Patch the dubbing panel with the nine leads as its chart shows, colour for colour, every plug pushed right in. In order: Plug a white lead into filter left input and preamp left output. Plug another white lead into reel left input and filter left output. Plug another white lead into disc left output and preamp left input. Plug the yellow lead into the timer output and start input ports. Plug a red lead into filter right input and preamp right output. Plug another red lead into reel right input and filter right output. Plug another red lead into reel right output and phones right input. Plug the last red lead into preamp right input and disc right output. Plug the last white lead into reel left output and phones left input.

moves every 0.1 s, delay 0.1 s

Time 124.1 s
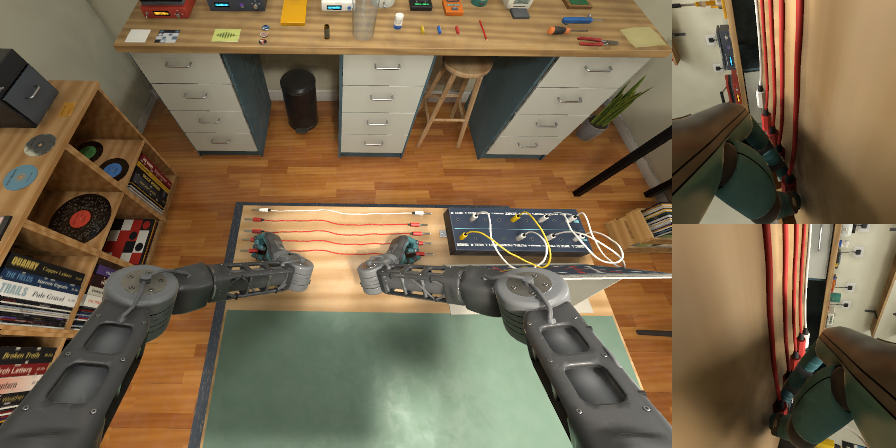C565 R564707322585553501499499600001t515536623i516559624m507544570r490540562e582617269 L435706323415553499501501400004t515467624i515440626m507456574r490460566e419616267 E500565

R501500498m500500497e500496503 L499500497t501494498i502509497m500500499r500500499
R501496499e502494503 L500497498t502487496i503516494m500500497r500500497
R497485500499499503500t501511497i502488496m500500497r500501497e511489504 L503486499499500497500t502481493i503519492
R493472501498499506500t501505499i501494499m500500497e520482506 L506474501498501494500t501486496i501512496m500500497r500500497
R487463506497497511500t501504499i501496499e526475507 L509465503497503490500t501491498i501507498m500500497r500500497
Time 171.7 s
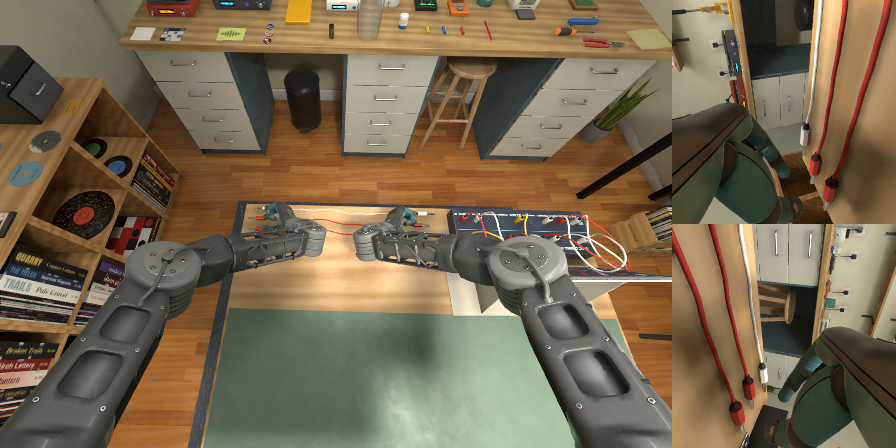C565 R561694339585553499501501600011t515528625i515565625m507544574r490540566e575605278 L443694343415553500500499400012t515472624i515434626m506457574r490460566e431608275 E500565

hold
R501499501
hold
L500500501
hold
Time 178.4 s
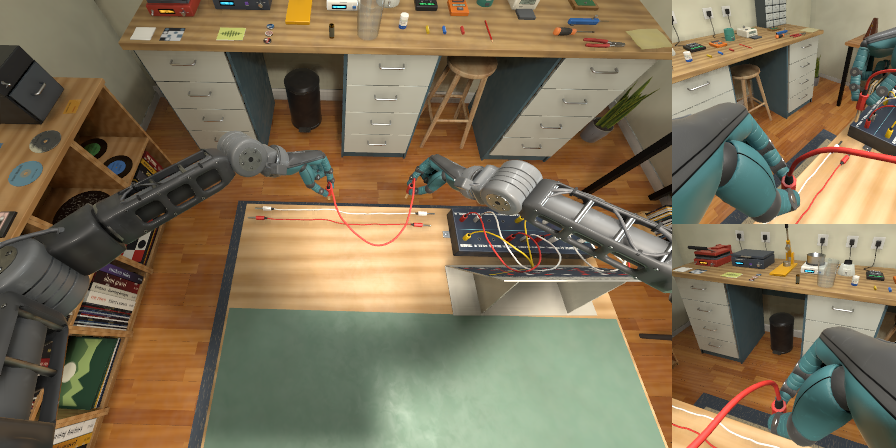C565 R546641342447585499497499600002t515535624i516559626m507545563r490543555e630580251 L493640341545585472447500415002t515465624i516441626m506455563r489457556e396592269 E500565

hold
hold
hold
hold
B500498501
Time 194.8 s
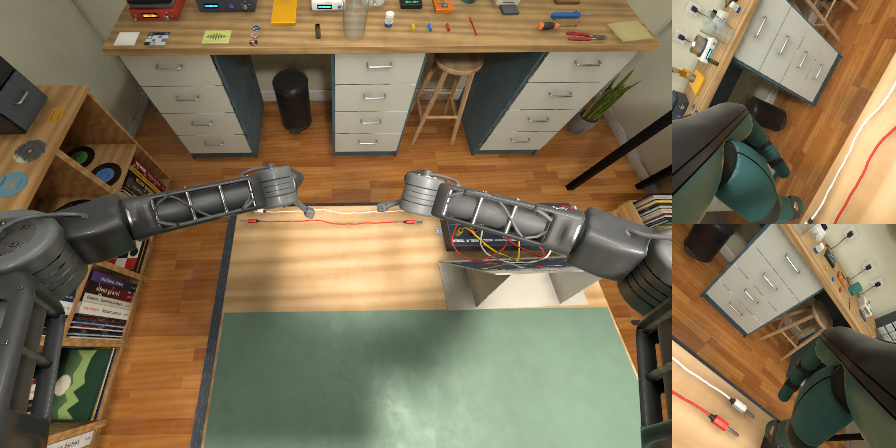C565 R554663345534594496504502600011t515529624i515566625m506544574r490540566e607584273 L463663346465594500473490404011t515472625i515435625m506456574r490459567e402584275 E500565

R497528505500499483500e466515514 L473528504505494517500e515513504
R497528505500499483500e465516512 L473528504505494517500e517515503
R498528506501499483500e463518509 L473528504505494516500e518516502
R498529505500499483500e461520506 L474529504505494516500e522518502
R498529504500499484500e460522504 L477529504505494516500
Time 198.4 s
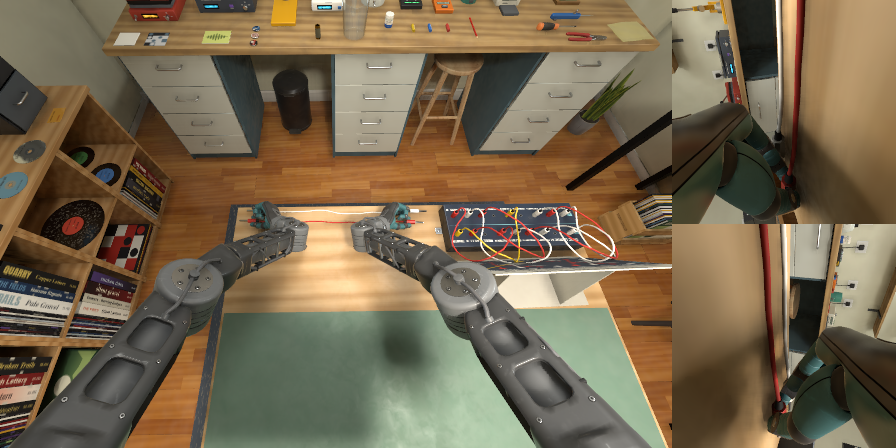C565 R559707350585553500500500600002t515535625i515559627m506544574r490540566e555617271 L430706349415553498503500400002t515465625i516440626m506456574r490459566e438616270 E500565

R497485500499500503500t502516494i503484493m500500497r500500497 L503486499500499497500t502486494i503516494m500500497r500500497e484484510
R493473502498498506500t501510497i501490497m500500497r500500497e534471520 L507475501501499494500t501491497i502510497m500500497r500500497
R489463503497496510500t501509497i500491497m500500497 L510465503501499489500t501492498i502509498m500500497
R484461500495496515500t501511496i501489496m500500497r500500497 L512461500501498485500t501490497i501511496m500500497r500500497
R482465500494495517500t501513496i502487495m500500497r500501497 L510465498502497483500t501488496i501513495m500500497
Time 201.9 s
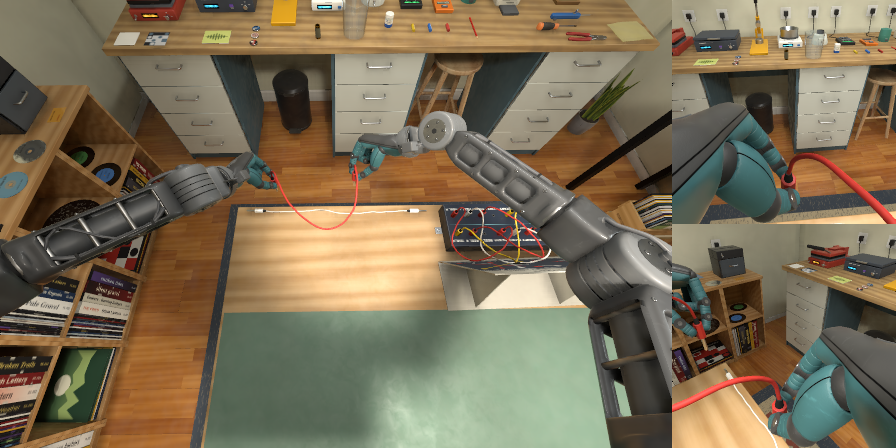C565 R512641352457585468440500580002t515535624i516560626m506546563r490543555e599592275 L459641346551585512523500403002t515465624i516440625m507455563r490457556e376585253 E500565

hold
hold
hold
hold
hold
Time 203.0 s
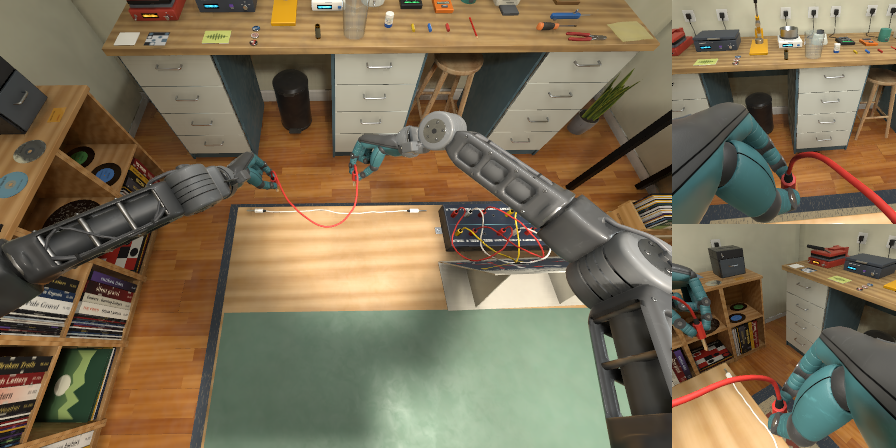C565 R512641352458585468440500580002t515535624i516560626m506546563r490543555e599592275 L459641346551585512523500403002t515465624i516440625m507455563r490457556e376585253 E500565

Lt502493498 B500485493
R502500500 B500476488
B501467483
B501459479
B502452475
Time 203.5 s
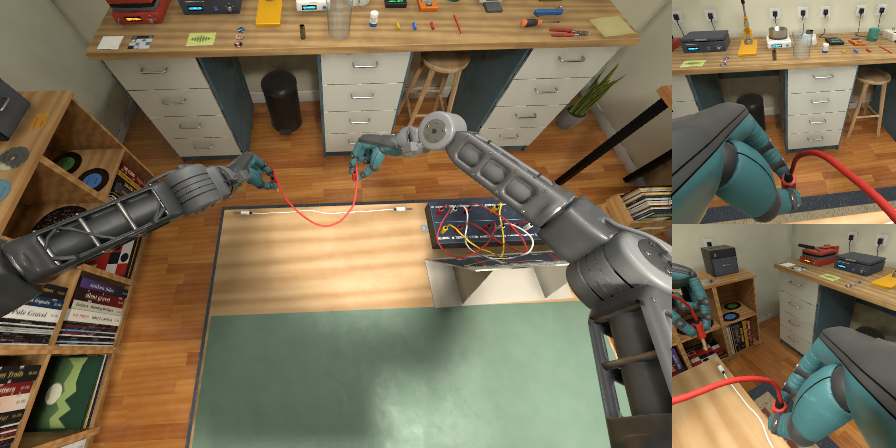C565 R512641351457585468440500580002t515535624i516560626m506546563r490543555e600592275 L459641346551585512523500403002t516465624i516440625m507455563r490457556e376585253 E500565

B504446472
L501500501 B505441469
R501500500i502490497 B506436467
B509433466
B511432465
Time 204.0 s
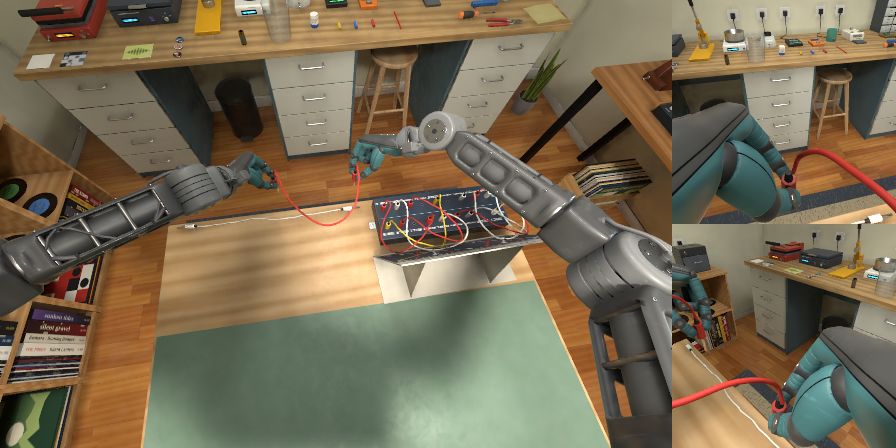C565 R512641351457585468440500580002t515535624i516560626m506546563r490543555e600592275 L459641346551585512523500403002t516465624i516440625m507455563r490457556e376585253 E500565

B512431465
B514432465
B516435465
B517438466
B517442469
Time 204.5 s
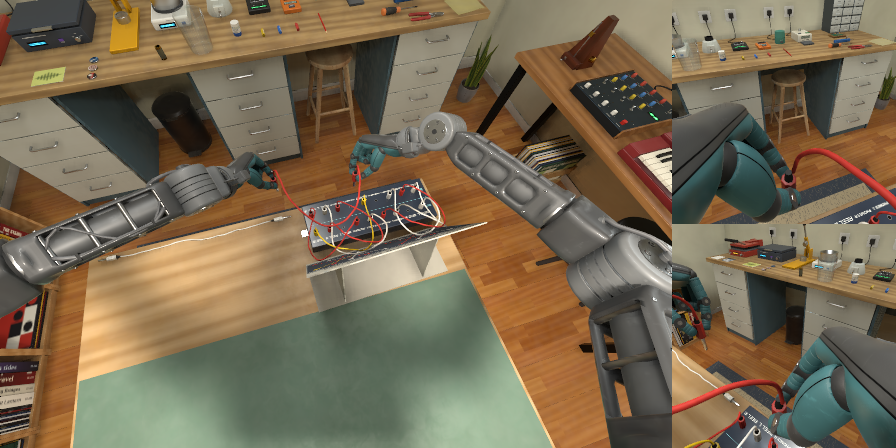C565 R512641351458585468440500580002t515535624i516559626m506546563r490543555e600592275 L459641346551585512523500403002t516465624i516440625m507455563r490457556e376585253 E500565

B517447472
B516454475
B514461478
B512469482
B510476487
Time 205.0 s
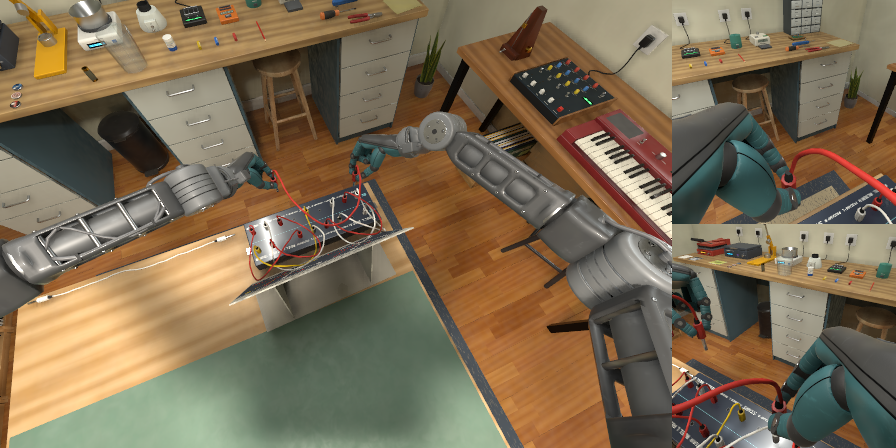C565 R512641352457585468440500580002t515535624i516559626m506546563r490543555e599592275 L459641346551585512523500403002t516465624i516440625m507455563r490457556e376585253 E500565

B507484491
B504493496
hold
hold
hold
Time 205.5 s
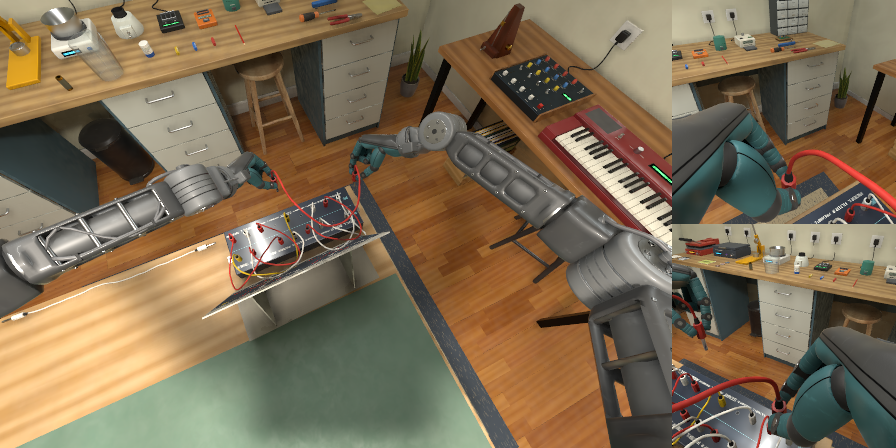C565 R512641352457585468440500580002t515535624i516559626m506546563r490543555e600592275 L459641346551585512523500403002t516465624i516440625m507455563r490457556e376585253 E500565

hold
hold
hold
hold
hold
R494510497 L505510502
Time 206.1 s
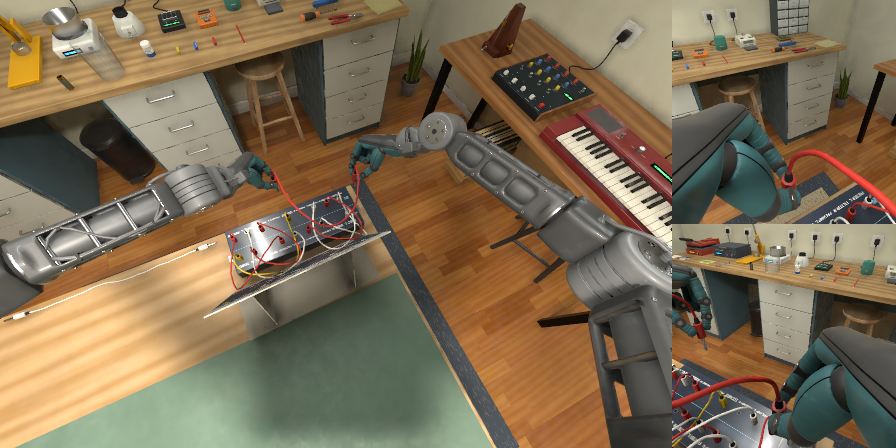C565 R512641351458585468440500580002t515535624i516559626m506546563r490543555e600592275 L459641346551585512523500403002t516465624i516440625m507455563r490457556e376585253 E500565

R486522493501500501500 L511522504
R479535490501500502500 L517534505
R476542489502500503500 L520541506500500501500
R478547490 L519547506t501491497i501509497e522523512
R484549492501500502500 L514549504t501489497i501511497
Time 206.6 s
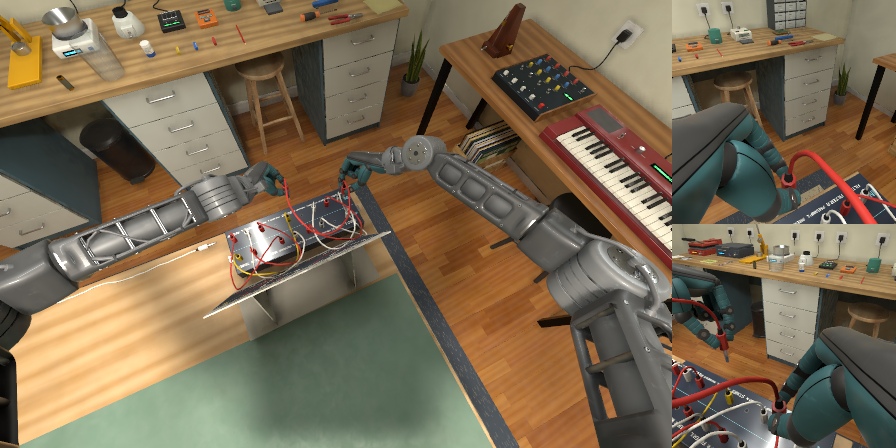C565 R504655348455584469440497580002t515535624i516559626m506546563r490543555e595600274 L465654348551585512523500403002t516465624i516440625m507455563r490457556e382592257 E500565

R491546495t502509498e482521496 L508546502t501488496i502513496
R496541497 L503540500t501486495i502514495
R499529500t502511497i501488496 L501529501t502484494i503516494
R499519500t501514496i502486495 L500518501t501490497i501510497
R500509501t501512496i502488496 L500508500t501493498i501507498
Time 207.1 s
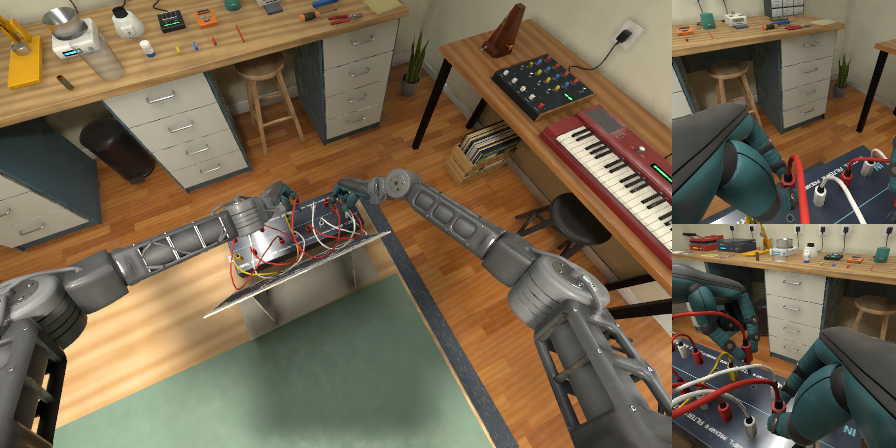C565 R500677345454583470440496580002t515535624i516559626m506546563r490543555e586611272 L470677350551585512523500403001t515464624i516441625m507455563r490457556e391604259 E500565

Rt501509497i502490497
Ri501490497 L500500500
hold
hold
hold
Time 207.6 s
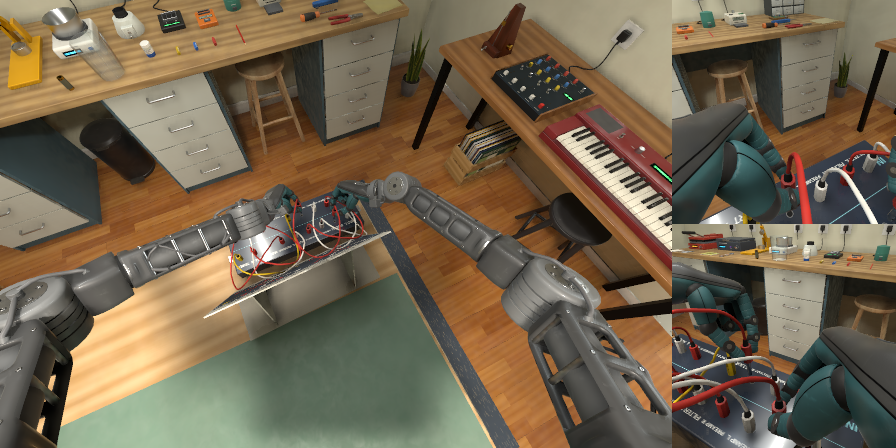C565 R500680345454584470440496580002t515535624i516559626m506545563r490543555e585612271 L470679350551585512523500403002t515464624i516440626m507455563r490457556e392605259 E500565

L499500500
R499499500
hold
hold
hold
R501506500 L501504500
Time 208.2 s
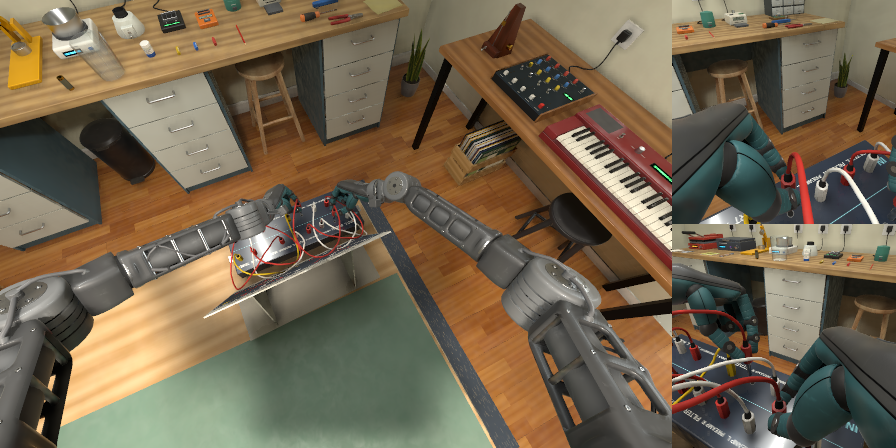C565 R499679345454584470440495580002t515535624i516559626m506545563r490543555e585612271 L469679350551585512523500403002t515464624i516440626m507455563r490457556e392605259 E500565

R501512500500500499500 L502508500
R501512499 L502509499
R500509500 L501508499
R500508500 L500508500500500501500
R500508500 L499507500
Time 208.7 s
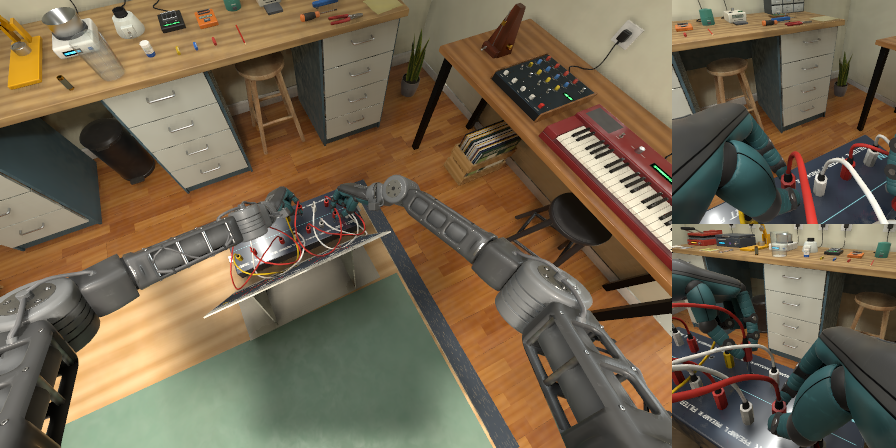C565 R500684345455584470440496580002t515535624i516559626m506545563r490543555e582614271 L470683349551585512523500403002t515464624i516440626m507455563r490457556e393607259 E500565

R500505500 L500504500
Lt500491497i501510497
Lt500493498i501508498
Lt501493498
Rt501511497i502489496r500500501 Lt502491497i502510496
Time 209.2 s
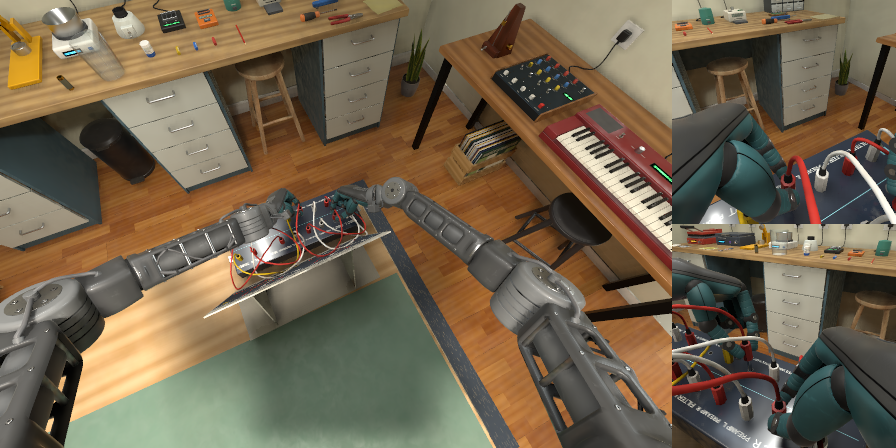C565 R500686345455584470440496580002t515535624i516559626m506545563r490543555e581615270 L470685349550586512523500403002t515464624i516440626m507455563r490457556e394608259 E500565

R500501500t502516495i503484494m500499501 L500501500t503486495i503515494
R500503500t502517494i503483493 L500503500t503485495i503515494
R500504500 L500504500t502484495i502515495
R500505499m500500499 L499505500
R500508499t502519493i503482493r500500499 L499507499
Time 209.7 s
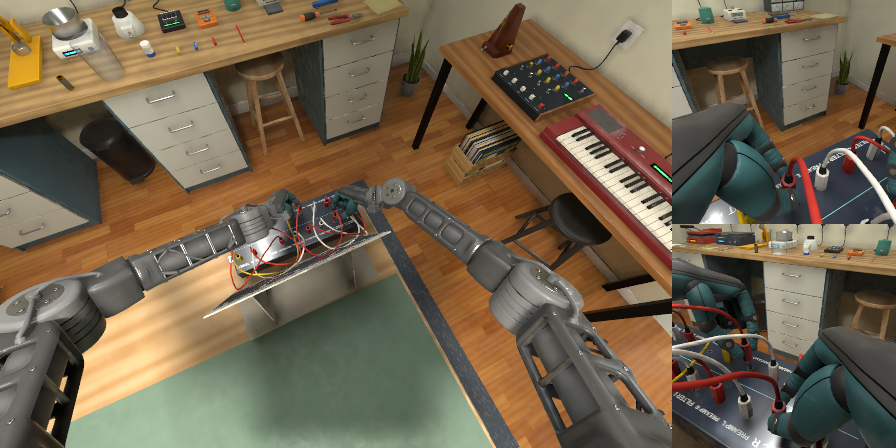C565 R500687345455584470440496580001t515535624i516558625m506544563r490543556e580615270 L470686349550586512523500403002t515464624i517441625m507455563r490457556e394609259 E500565

R501511499t502522492i504479491 L500510498e503502501
R501513497t502525490i504475489 L499512497t502481493i504520492
R501513497t502528488i501472486 L499513497t502478491i504523490
R500514497t503530486i497470484 L499515496t503475489i504527488
R502516496t504533484i503466481 L499517496t503472487i502529485
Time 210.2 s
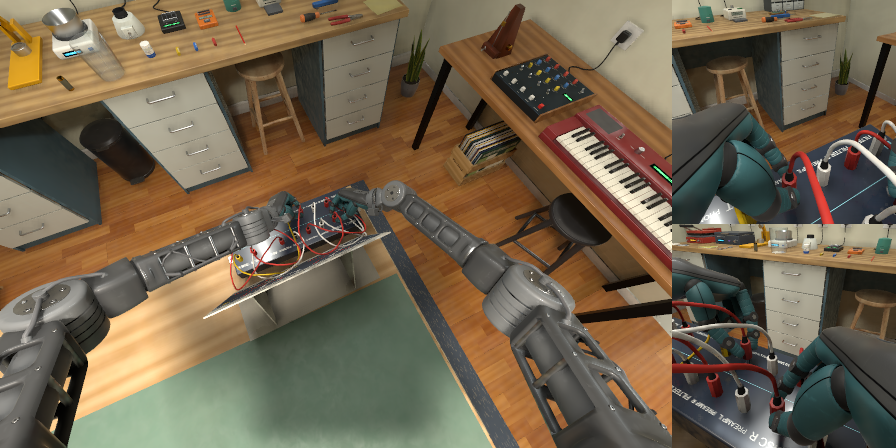C565 R500690345454584470440496580000t515537624i519559626m506545562r490543555e578617270 L470689350550586512523501403001t516463624i519441626m507455563r490457554e396610259 E500565

R503515496 L499517495t503470485i502532483
R503514495 L499517494t503468484i504534482
hold
hold
R502507496 L500509496
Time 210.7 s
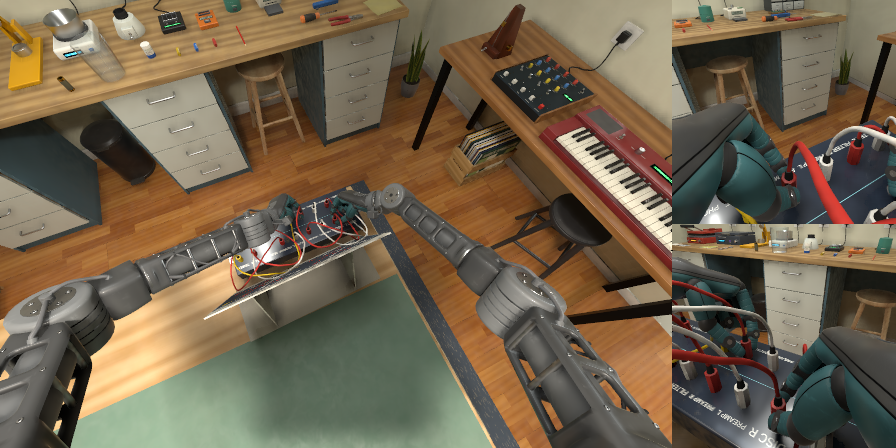C565 R500693345454584470440495580000t515536624i517558625m507545562r490543555e576618269 L470691349550586513523501403000t516463624i517441625m507455563r490457552e396611258 E500565

R501503497 L501505497
R501501498 L501503498
R501499499 L501501499
L501501499
R500499500t505531485i505469484
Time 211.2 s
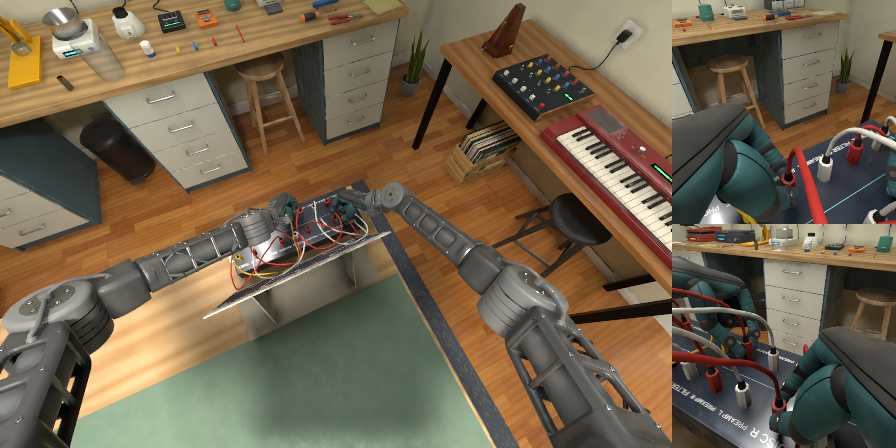C565 R500692345455584470440496580000t514536624i517558625m506545562r490543555e577617269 L470690350549586512523501403000t515463624i517441626m507455563r490457553e396610259 E500565

Rt505532484i505468483
Rt505526489i504474488m500501500
Rt503518494i502482493r500501499
Rt504521492i503478491r500501500
Rt505525490i505474489 L500503499
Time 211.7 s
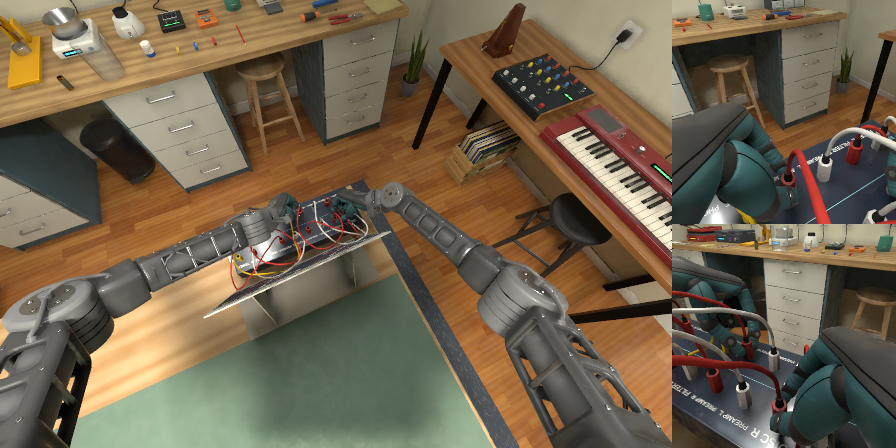C565 R500692345455584470440496580001t513536624i516559625m507545562r490543555e576617270 L470690350549586512523500403000t515463624i517441626m507455563r490457553e396610259 E500565

R501500500t504524491i503476490 L499504498
Rt504525489i502475488 L499507498
Rt504518494i502481493 L499511497
Rt504521492i501479491 L499513496
Rt504517494i502482493 L499515495
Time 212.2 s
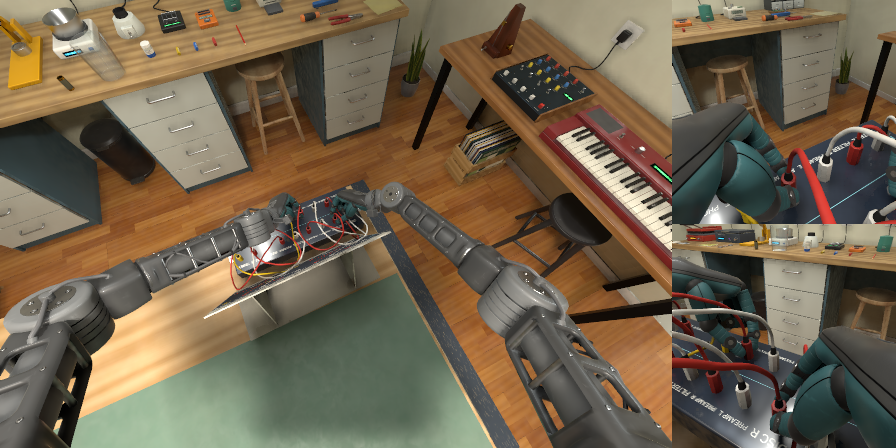C565 R500692345455584470440496580001t513536624i517558626m507545562r490544555e577617269 L470691350550586512523501403000t515463624i517441626m507455563r490457553e397611258 E500565

L499515495
Rm500500501r500499500 L499513495
L500508497
L501504498
L502502499
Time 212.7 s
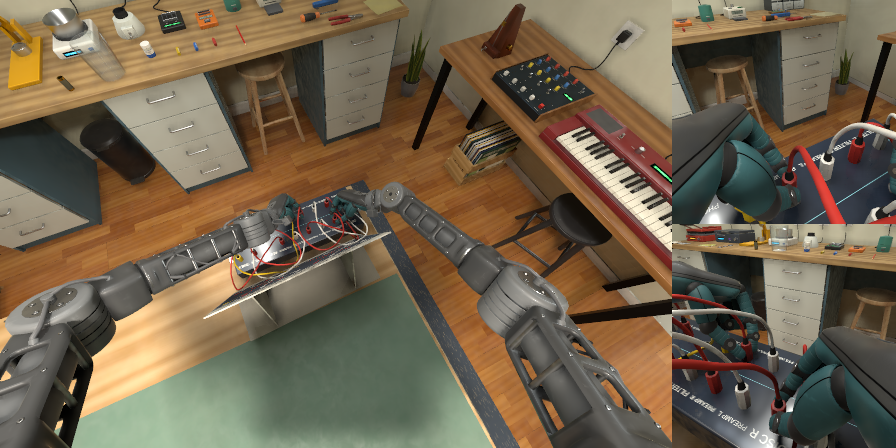C565 R500692345455584470440496580001t514536624i518558626m507545562r490543555e577617269 L469691350550586513523501403000t516463624i517441626m507455563r490457553e397612258 E500565

L502500500
hold
hold
R500501500t503517494i501482493 L501502500t503471486i505531484
R500503500t502512496i500487495m500499503r500499502 L501503500t502479491i503523489m500500502r500501505
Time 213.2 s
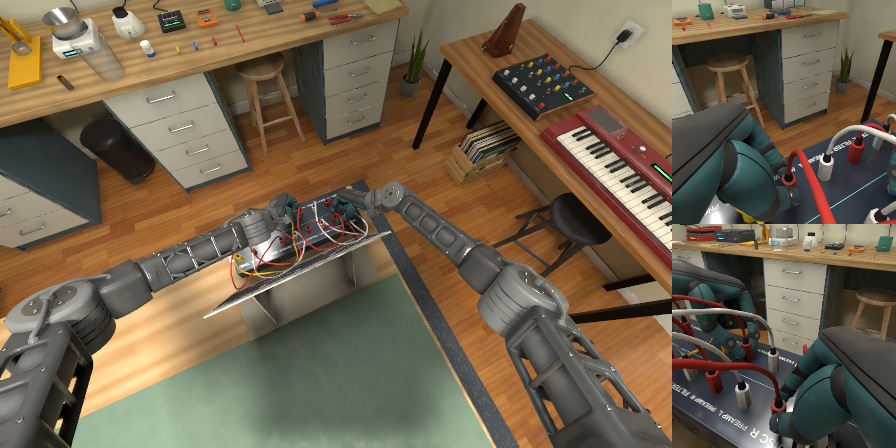C565 R500692345455584470440496580001t514536624i518559626m507545562r490543555e577617270 L470691350550586512523500403000t515463624i517441626m507455563r490457553e397611259 E500565

Rt502501499i499498498m500498507r500499505 Lt500495498i500507497m500501504r500502507
R501502499t502494500i499506499m499500508r500498509 L501502500t500507500i499495499m500502510r500502511
R501501499t502493500i499507500m499501508r500498509 L502501500t499508500i498493500m500500507
R502498500t501493500i498507500m499501509r500499509 L501499499t499508500i498493500m500500503r500501509
R506491502t500496500i498505500m500499507r500499506e509494503 L497491498i499496501m499500502r500500510e492491501
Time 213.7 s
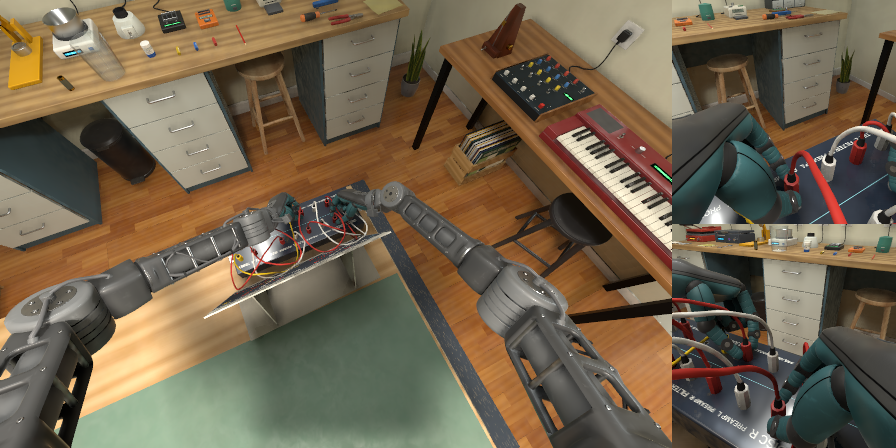C565 R500692345455584470440496580007t515531624i516562625m506544569r490541562e577617270 L469691350549586512523500403007t515468624i516438625m507456571r490459560e397611259 E500565

R511481505t500499500m500500507r500500505e516489505 L491481497t500501500i499499500m499501503r500500510
R516468510501501498500r500500501 L484468497499500502500i500501500r500499508
R520458512502501495500t500501500 L479459495498500504500r500499503
R520454510504501492500r500500498 L479453494497500508500r500500497
R519454508505501489500i500498500m500500499r500500498 L481453492496499511500r500500495e481466500
